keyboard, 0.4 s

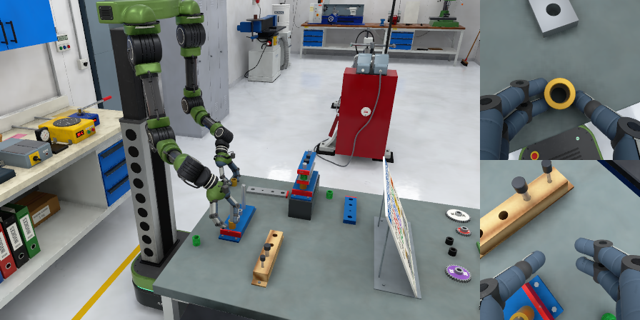R -48 769 1091, 34 82 -46, -80 0 -60, 32, tips 0 -25 145, 12 24 147, -12 24 147. L -46 877 1592, 41 84 -36, -67 0 -74, 24, tips 0 21 146, 12 -21 147, -12 -18 147. Base. Camera 1760, -1 43 90, 100 1 0

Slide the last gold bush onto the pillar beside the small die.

R> x1 L> d1 r4 x19 thumb 0 -9 -3 index 0 6 -2 middle 0 6 -2
